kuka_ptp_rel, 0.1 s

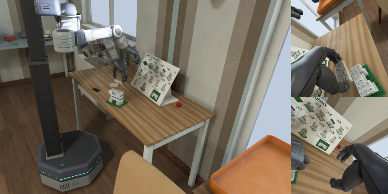R joints 97 88 -90 121 75 -56 22, 403 -336 325, 0 0 -100, 99 10 0, 53, tips 15 13 124, 24 81 125, 6 81 125, -10 40 66, -21 39 60. L joints -24 37 -46 81 17 -71 15, 368 -218 184, 0 0 -100, -55 84 0, 58, tips 16 -10 125, 23 -84 125, 7 -83 125, -10 -42 56, -22 -42 51. Torso joints 656. Base. Camera -34 -1514 765, 38 80 -46, 92 -40 6

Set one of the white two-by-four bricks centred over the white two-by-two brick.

R: PTP_REL {A1 -0.10, A2 0.11, A3 0.09, A4 0.29, A5 -0.19, A6 -0.13, A7 0.44}
R: GRIP(52.5)
L: PTP_REL {A1 0.23, A2 -0.23, A3 -0.03, A4 0.39, A5 -0.06, A6 -0.09, A7 -0.09}
L: GRIP(43.4)
SET_base({forward 0.1, left -0.7, turn_left -0.01})
